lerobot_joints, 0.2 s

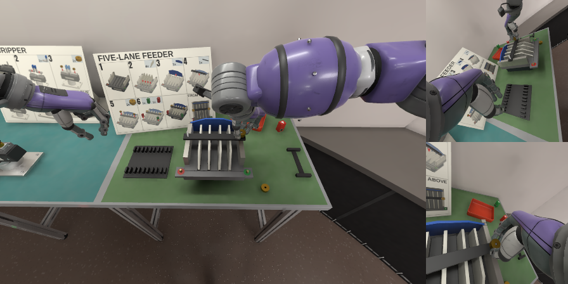R joints 119 27 -103 111 61 -100 127, 497 -88 149, 0 1 -100, 74 -68 -1, 18, tips 14 29 124, 24 62 125, 6 61 125, -10 42 56. L joints 119 84 -94 111 107 -57 -28, 450 305 197, 0 0 -100, -64 77 0, 16, tips 15 -32 124, 24 -62 125, 6 -62 125, -10 -41 65. Torso joints 443. Base. Head 0 50. Camera 158 0 503, 64 0 -76, 0 -100 0
{"right_j1.pos": 119.1, "right_j2.pos": 26.8, "right_j3.pos": -103.3, "right_j4.pos": 111.3, "right_j5.pos": 60.5, "right_j6.pos": -100.0, "right_j7.pos": 127.3, "right_grip.pos": 18, "right_thumb_x.pos": 14.1, "right_thumb_y.pos": 29.0, "right_thumb_z.pos": 124.3, "right_index_x.pos": 23.9, "right_index_y.pos": 61.5, "right_index_z.pos": 125.5, "right_middle_x.pos": 6.3, "right_middle_y.pos": 61.5, "right_middle_z.pos": 124.9, "right_ring_x.pos": -10.0, "right_ring_y.pos": 42.0, "right_ring_z.pos": 55.9, "left_j1.pos": 118.7, "left_j2.pos": 83.6, "left_j3.pos": -93.7, "left_j4.pos": 110.6, "left_j5.pos": 107.1, "left_j6.pos": -56.5, "left_j7.pos": -28.2, "left_grip.pos": 16, "left_thumb_x.pos": 15.2, "left_thumb_y.pos": -31.6, "left_thumb_z.pos": 124.4, "left_index_x.pos": 23.6, "left_index_y.pos": -62.2, "left_index_z.pos": 125.4, "left_middle_x.pos": 6.4, "left_middle_y.pos": -62.4, "left_middle_z.pos": 125.0, "left_ring_x.pos": -9.9, "left_ring_y.pos": -40.6, "left_ring_z.pos": 65.5, "t1.pos": 443.3, "forward.pos": 0.0, "left.pos": 0.0, "turn_left.pos": 0.0, "pan.pos": -0.1, "tilt.pos": 49.9}

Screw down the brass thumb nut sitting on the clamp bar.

{"right_j1.pos": 123.4, "right_j2.pos": 17.1, "right_j3.pos": -108.9, "right_j4.pos": 98.0, "right_j5.pos": 77.8, "right_j6.pos": -105.1, "right_j7.pos": 149.2, "right_grip.pos": 3, "right_thumb_x.pos": 17.7, "right_thumb_y.pos": 46.3, "right_thumb_z.pos": 119.2, "right_index_x.pos": 22.1, "right_index_y.pos": 51.7, "right_index_z.pos": 121.8, "right_middle_x.pos": 6.0, "right_middle_y.pos": 53.1, "right_middle_z.pos": 121.3, "right_ring_x.pos": -10.0, "right_ring_y.pos": 41.6, "right_ring_z.pos": 56.6, "left_j1.pos": 118.6, "left_j2.pos": 83.6, "left_j3.pos": -93.8, "left_j4.pos": 110.5, "left_j5.pos": 107.2, "left_j6.pos": -56.5, "left_j7.pos": -28.3, "left_grip.pos": 17, "left_thumb_x.pos": 15.3, "left_thumb_y.pos": -31.4, "left_thumb_z.pos": 124.4, "left_index_x.pos": 23.6, "left_index_y.pos": -62.7, "left_index_z.pos": 125.4, "left_middle_x.pos": 6.4, "left_middle_y.pos": -62.4, "left_middle_z.pos": 124.9, "left_ring_x.pos": -10.0, "left_ring_y.pos": -40.9, "left_ring_z.pos": 65.4, "t1.pos": 443.6, "forward.pos": 0.0, "left.pos": 0.0, "turn_left.pos": 0.0, "pan.pos": -0.1, "tilt.pos": 49.8}
